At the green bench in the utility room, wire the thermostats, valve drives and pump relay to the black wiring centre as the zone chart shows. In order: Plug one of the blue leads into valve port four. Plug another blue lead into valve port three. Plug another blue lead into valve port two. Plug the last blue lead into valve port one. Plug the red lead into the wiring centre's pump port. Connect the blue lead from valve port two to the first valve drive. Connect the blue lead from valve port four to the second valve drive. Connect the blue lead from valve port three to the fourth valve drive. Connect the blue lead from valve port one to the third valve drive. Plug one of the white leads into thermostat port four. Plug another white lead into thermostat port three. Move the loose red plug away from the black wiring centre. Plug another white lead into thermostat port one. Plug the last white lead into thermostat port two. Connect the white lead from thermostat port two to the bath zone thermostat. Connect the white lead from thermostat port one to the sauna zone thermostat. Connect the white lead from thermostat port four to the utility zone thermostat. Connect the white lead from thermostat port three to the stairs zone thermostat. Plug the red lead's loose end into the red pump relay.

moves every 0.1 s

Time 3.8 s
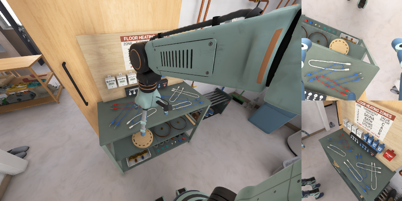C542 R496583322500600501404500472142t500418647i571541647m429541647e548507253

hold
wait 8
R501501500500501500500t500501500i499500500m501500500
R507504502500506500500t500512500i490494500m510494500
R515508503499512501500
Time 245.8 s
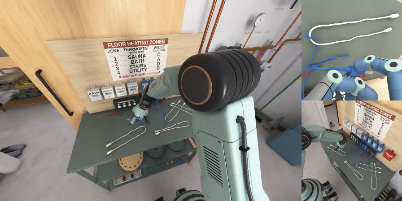C542 R473633355458591501409458501021t500528599i513505634m487504634e529521292

R542490509499515499500
R543491510500516499500
R543492510500516499500
R543492509500516498500
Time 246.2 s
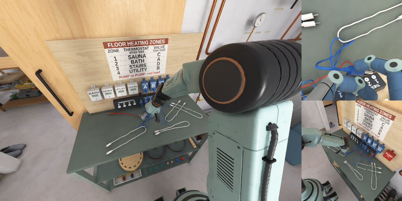C542 R494628360460591511413458525021t500528600i513505634m487504634e537517287

R542492510500516498500
R543492511500516499500
R541492512499516499500
R539492517499517499500
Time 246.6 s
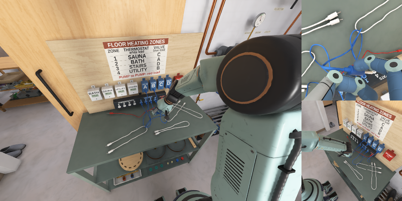C542 R513625364465591520421460546021t500528599i513505634m487504634e542515283

R534493524500518499500
R524494533500519498500
R514494540499519498500
R505496543499518499500
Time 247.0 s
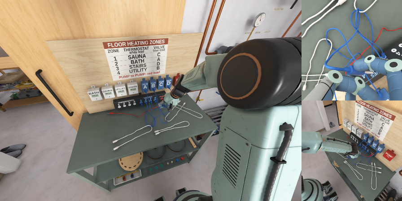C542 R524622378473592527436461566021t500528600i513505634m487504634e543517288

R500496544500516499500
R498496544501516499500
R497497545501516499500
R498497544500516500500
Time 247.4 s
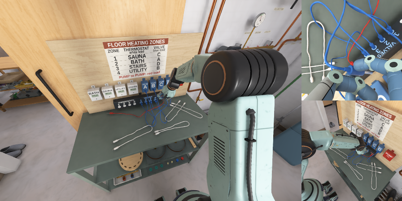C542 R524620398481593533454462580021t500528599i513505634m487504634e542524300

R498498543500515500500
R498501541500514500500
R497505535501512500500
R498511524501508500500
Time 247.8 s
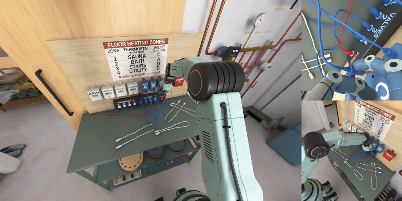C542 R524620413487593535470463588021t500528599i513505634m487504634e539534311

R498515512
R499511504
hold
hold
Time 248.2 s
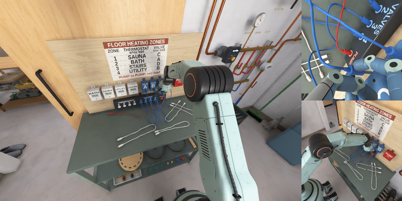C542 R523625418489593536474463589021t500528600i513505634m487504634e539538315

hold
hold
R503499503502499500500
R505498505503499500500
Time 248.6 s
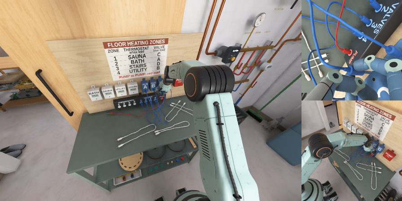C542 R524625419489592538473461588021t500528599i513505634m487504634e539537314

R506497506503499500500
R505498506503499501500
R503499506503499501500
R501499506
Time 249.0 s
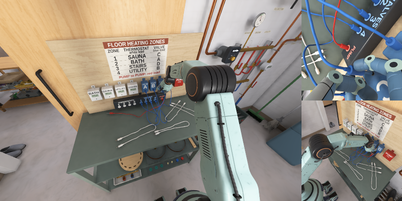C542 R526624422487590541472457586021t500528600i513505634m487504634e540537315

R500499506
R499500505
R498500505
R497500504
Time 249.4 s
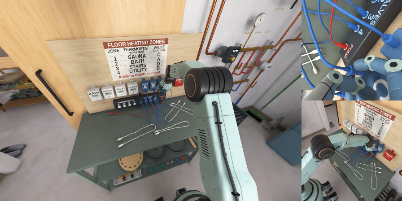C542 R525624424487590541472457586021t500528599i513505634m487504634e540539316

R498501504
R499501505
R500500505
R501499505
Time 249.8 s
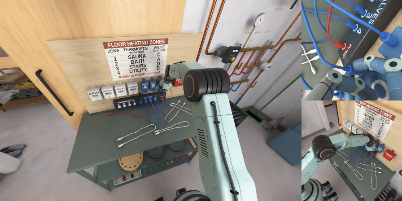C542 R525624426487590541472457586020t500528599i513503634m488503634e540541318

R499499506
R497499506
R496500506
R497501506
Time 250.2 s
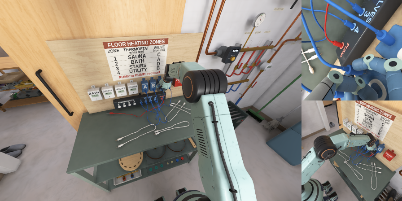C542 R524623428487590541472457586020t500528600i513502633m488501633e539542319

R498501506
R499501506
hold
R500500504
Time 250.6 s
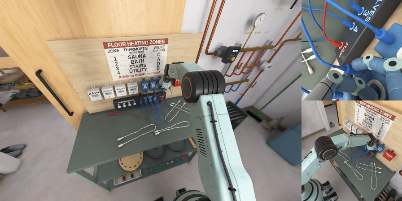C542 R524624429487590541472457586020t500528599i513501633m488500633e539544320

hold
hold
hold
Rt500500502i507504501m492505503
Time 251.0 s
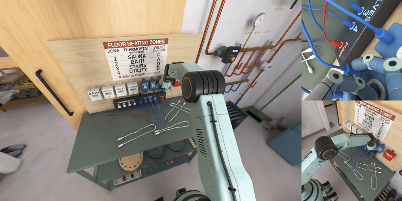C542 R524623429487590541472457586020t500528600i514501633m488500633e539544320

Rt500499500i509508504m490509505
Ri511513507m489513507
Rm491510506
Ri499503504m500503504
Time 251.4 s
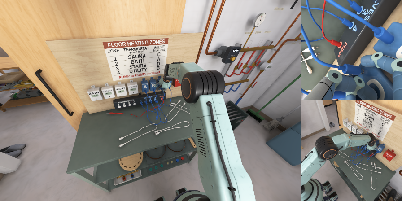C542 R524624429487590541472457586037t500527600i524513639m478511639e539544320

Ri496498503m505499502
R500500501t500501501i497497503m508499502
Ri499499503m506498502
Rt500501502i500501503m500500503
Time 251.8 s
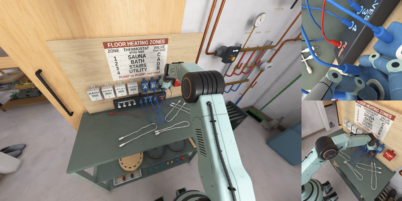C542 R524624429487590541472457586031t500528601i521511643m484510642e539544320

Rt500501502i500501503m496502504
Ri500501503m495503504
Rt500500501
R500500499m497502501
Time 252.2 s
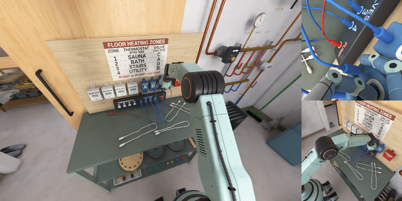C542 R524624429487590541472457586035t500529602i521512646m480511646e539544320

R501499496499500500500m497502501
R502497492498501499500
R503496490497501499500m500500501
R503496489497501499500m501500500
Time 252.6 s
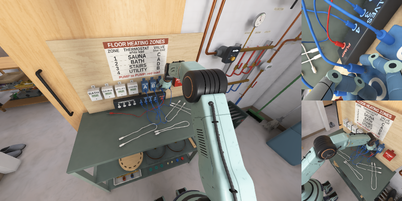C542 R525622426489592539473460587037t500528603i521512646m477513647e539542319

R503497489497502499500m501499500
R502497491
R501498495498501500500
R501499498
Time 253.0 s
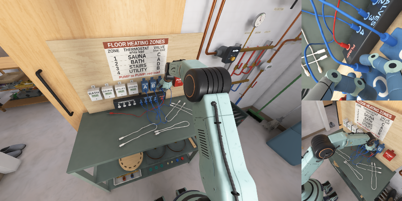C542 R525621422490593536475462589036t500529603i521512646m478512647e540540317

hold
hold
Ri492496501m509495500
Ri491495500m510495499
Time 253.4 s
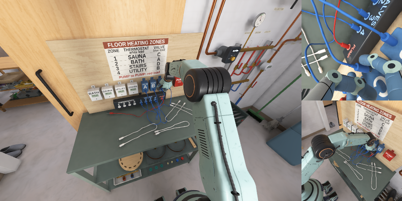C542 R526621422490593536475463589031t500528603i518511647m481510647e540540317

Ri490494498m511494498
Ri488493496m512493496
Ri487493494m512493495
Ri486493493m512494494
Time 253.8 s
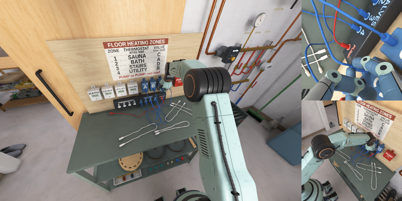C542 R526621422490593536475463589016t500528603i509503645m491503645e540540317

Ri485495492
Ri484496491
Ri483498491
Ri482499490m509498496
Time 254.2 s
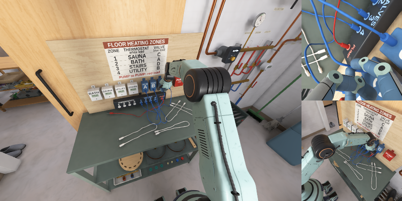C542 R525621422490593536475463589015t500528603i507502644m490502645e540540317

hold
hold
R500500501
R500499501
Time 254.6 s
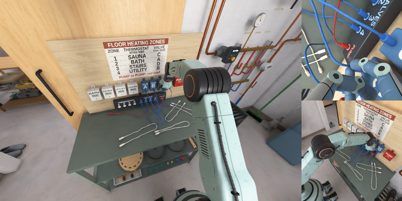C542 R525621422490593536475463589015t500528603i506502644m489502645e540540317

R500498502
R499498504
R498499506
R497501506i494500498
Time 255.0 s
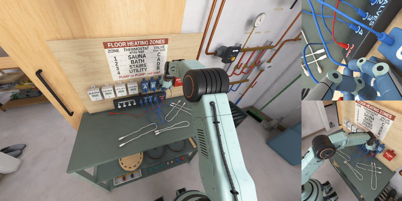C542 R525621423490593536475463589014t500529603i505499642m489499645e539541318

R497502507i493502498
R498503508i493503499m510503497
R499503509t500500498i493505499m509505498
R500503510t500499497i494507500m508507499
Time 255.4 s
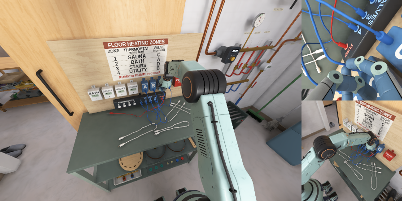C542 R524621425490593535475463589016t500528602i505494641m489495643e539543320

R500502512m507508500
R499500513
R497500513
R496500513
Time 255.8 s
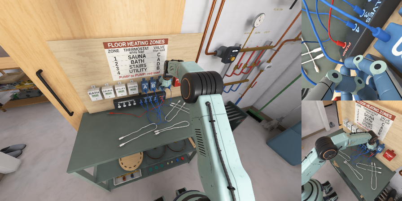C542 R524620428490593535475463590017t500527600i506492641m490493643e539545321

R495502511
R495503509
R495503511
R496504512
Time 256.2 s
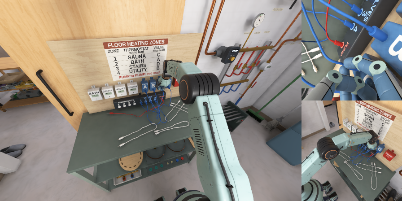C542 R523620429490593535475464590020t500527600i505490640m489490642e538547323

R498505512
R499504511
hold
R498503509
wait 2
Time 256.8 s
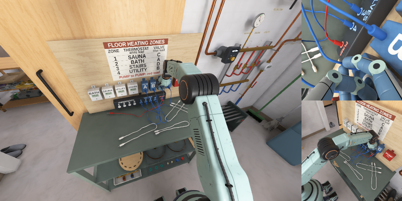C542 R523620430490593535475464590021t500527600i506488639m490489641e538548324

R499503505
R500503500
R501503498
R502502496
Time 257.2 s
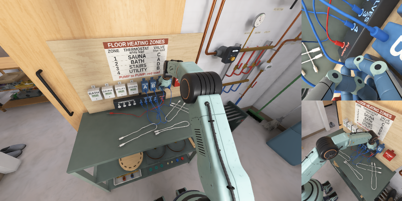C542 R524621428490593536475463589016t500527600i506494641m490494643e539545321

R502502494
R502502494t500500499
R502502496m507503498
Rm508502498
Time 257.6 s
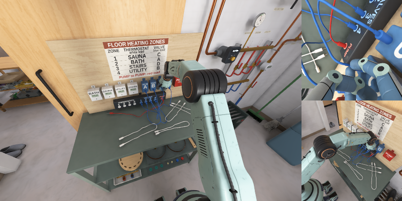C542 R525621425490593536475462589014t500527599i506503644m490503646e539542318

Rt500500501i492501497m507502498
Ri492502497m508503497
Rt500501502i508505501m493504500
Rt500501502i507503500
Rt500501502i508502499m492502499
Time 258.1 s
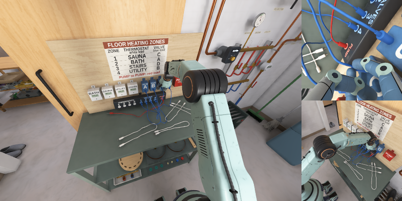C542 R525621425490593536475463589018t500528601i508505645m489506646e539542318

Ri508503499m492503499
Rt500499498i508505500m493504500
Ri509506502m496504501
Ri505504502
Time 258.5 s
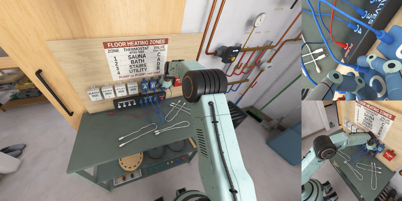C542 R525621425490593536475463589032t500528600i519510644m479510645e539542318

Ri503502502m500502501
hold
Rt500500501
Rt500501501
Rt500501502i499500500
Rt500501502
R500499500
R500492498
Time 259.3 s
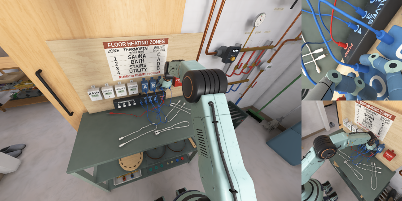C542 R525621425490593536475463589036t500529602i521512646m479512646e539542318

R501485495
R504481488
R506481480
R509482472
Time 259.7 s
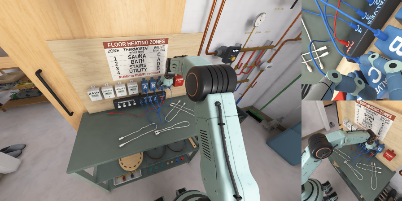C542 R526615421490593536475463589036t500529602i521512646m479512646e540535312

R510486467
R508490471
R506493479
R503497490
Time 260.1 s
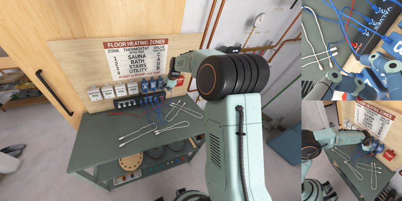C542 R530609408490593537475462589036t500529602i521512646m479512646e542526302

hold
hold
R500500500
R502500500500499500500t500489511i498499491m502499491
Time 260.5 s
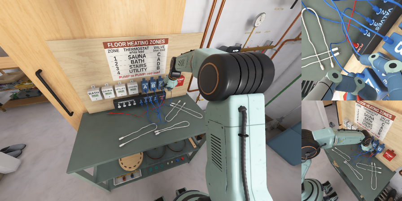C542 R530609407490593536475463589036t500529602i521512646m479512646e542525301

R510501501500497500500t500463527i498499487m502499487
R521502502501495500500t500456527i499499488m501500488
R535503503501493501500
R546504504501490501500t500479508
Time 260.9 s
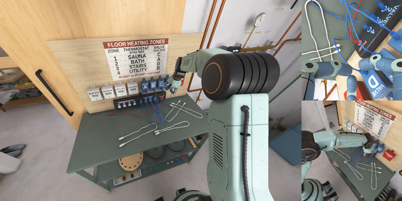C542 R539609407487592536468462587021t500488630i519510633m481511633e546526302

R553507505501487501500
R552513507501486501500
R542526510502485501500
R531540514502484500500t500500499
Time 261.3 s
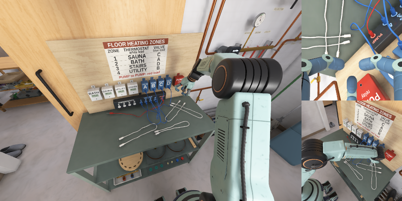C542 R559616410478592534452460578028t500478634i519511633m481511633e556531309

R515550515501484500500
R503554516501486501500
R494553516502487501500
R489551516502487501500
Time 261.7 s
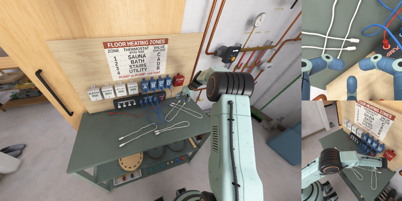C542 R562638417470591529436458565028t500478633i519511633m481511633e561547321

R483547515502488501500
R479543514501489501500
R481532511501491501500
R487522508501494500500
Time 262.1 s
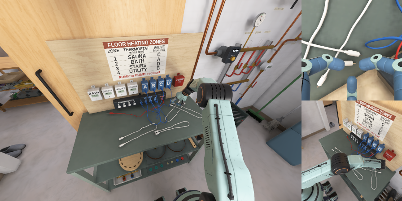C542 R555655422465590525427457554028t500478633i519511633m481511633e561562330

R493511504501497500500
hold
R500500500
hold
Rt500507502
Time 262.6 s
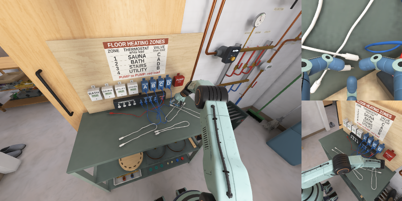C542 R553659424464590524425456550028t500478633i519511633m481511633e560565332

Rt500509506
Rt500515498
Rt500520490
Rt500520489
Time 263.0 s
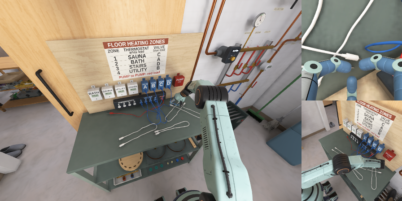C542 R553659424464590524425456550017t500494632i519511633m481511633e560565332

Rt500518487
Rt500516486
Rt500515485
Rt500514484
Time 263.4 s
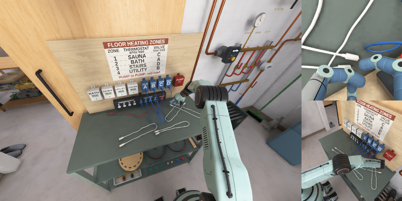C542 R553659424464590524425456550023t500514618i519511633m481511633e560565332

Rt500512485
hold
hold
R499507500500498500500
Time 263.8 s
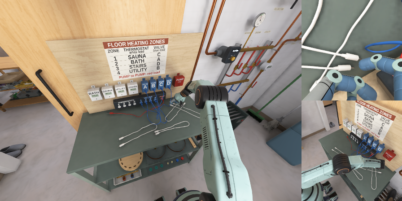C542 R553659424464590524425456550032t500528601i519511633m481511633e560565332

R498514500500497500500t500500501
R498517501500497500500t500500501
R499516501t500500502
R500513500
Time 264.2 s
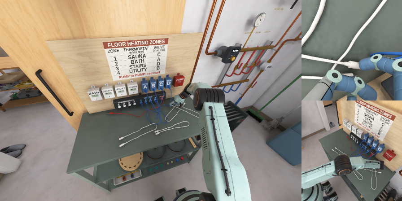C542 R552665424463590523423456547032t500528601i519511633m481511633e561570334

R500510499
R500506500
R500503500m499499500
hold
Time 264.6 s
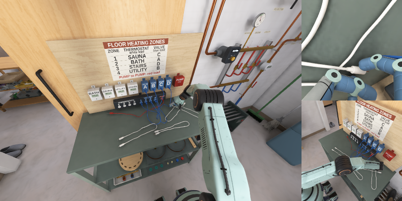C542 R552668424463590523423456547032t500528603i519511633m482512632e561571334

hold
hold
hold
hold
